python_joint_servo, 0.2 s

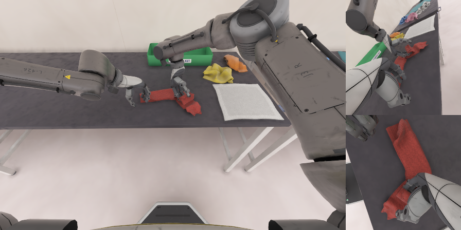R joints 107 20 -113 65 129 -81 12, 631 -59 48, -63 -52 -57, 45 36 -82, 47, tips 14 20 134, 25 81 136, 6 86 134, -11 83 130. L joints 93 73 -101 131 62 -34 45, 569 151 72, 0 -1 -100, -67 74 0, 40, tips 14 -23 134, 25 -79 135, 6 -79 135, -11 -79 132. Torso joints 584. Base. Head 0 49. Camera 133 2 480, 66 0 -75, 0 -100 0
right.servo_j([1.859, 0.348, -1.971, 1.134, 2.255, -1.421, 0.216])
right.gripper.move(0.047)
right.move_thumb(0.014, 0.020, 0.134)
right.move_index(0.025, 0.081, 0.136)
right.move_middle(0.006, 0.086, 0.134)
right.move_ring(-0.011, 0.083, 0.130)
left.servo_j([1.616, 1.277, -1.767, 2.286, 1.083, -0.601, 0.782])
left.gripper.move(0.040)
left.move_thumb(0.014, -0.023, 0.134)
left.move_index(0.025, -0.079, 0.135)
left.move_middle(0.006, -0.079, 0.135)
left.move_ring(-0.011, -0.079, 0.132)
torso.move(0.584)
base.move(0.000, 0.000, 0.000)
head.move(0.001, 0.850)

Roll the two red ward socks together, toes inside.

right.servo_j([1.875, 0.368, -1.964, 1.166, 2.242, -1.371, 0.231])
right.gripper.move(0.050)
right.move_thumb(0.013, 0.020, 0.134)
right.move_middle(0.007, 0.093, 0.136)
right.move_ring(-0.011, 0.082, 0.131)
left.servo_j([1.617, 1.278, -1.767, 2.287, 1.082, -0.602, 0.783])
left.move_thumb(0.014, -0.022, 0.134)
left.move_ring(-0.011, -0.080, 0.132)
head.move(0.002, 0.849)
